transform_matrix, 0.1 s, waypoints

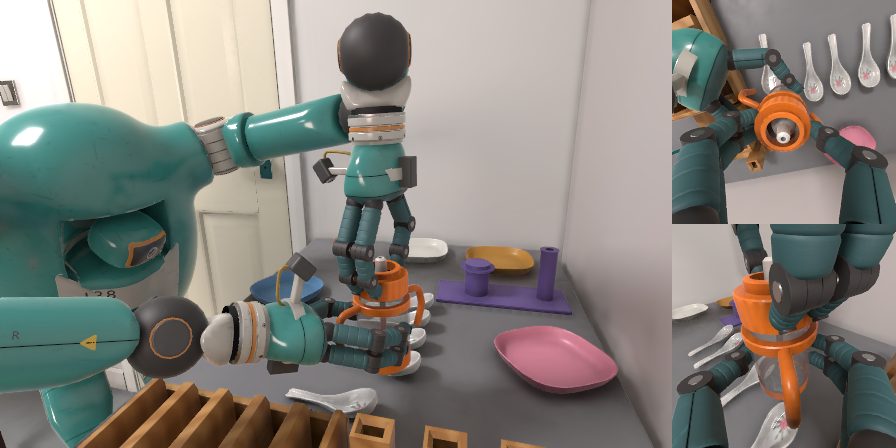R 592 138 119, 32 91 -26, 95 -33 2, 55, tips 0 -39 145, 12 32 146, -12 33 146. L 590 145 184, 3 -1 -100, -13 99 -1, 51, tips 0 34 145, 12 -35 146, -12 -34 146. Base. Camera 856 -184 368, -69 67 -28, 71 70 -5
right matrix: 0.069 0.945 0.319 0.592 0.247 -0.326 0.912 0.138 0.967 0.016 -0.256 0.119; gripper: 0.055; thumb: 0.000 -0.039 0.145; index: 0.012 0.032 0.146; middle: -0.012 0.033 0.146
left matrix: -0.991 -0.131 0.025 0.590 -0.131 0.991 -0.011 0.145 -0.024 -0.014 -1.000 0.184; gripper: 0.051; thumb: 0.000 0.034 0.145; index: 0.012 -0.035 0.146; middle: -0.012 -0.034 0.146
base: 0.000 0.000 0.000

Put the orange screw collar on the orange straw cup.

right matrix: 0.067 0.947 0.313 0.592 0.247 -0.319 0.915 0.139 0.967 0.016 -0.255 0.120; gripper: 0.040; thumb: 0.000 -0.004 0.134; index: 0.012 0.005 0.139; middle: -0.012 0.006 0.138
left matrix: -0.726 0.687 0.026 0.590 0.687 0.727 -0.012 0.144 -0.027 0.009 -1.000 0.183; gripper: 0.037; thumb: 0.000 0.001 0.133; index: 0.012 -0.007 0.138; middle: -0.012 -0.007 0.138
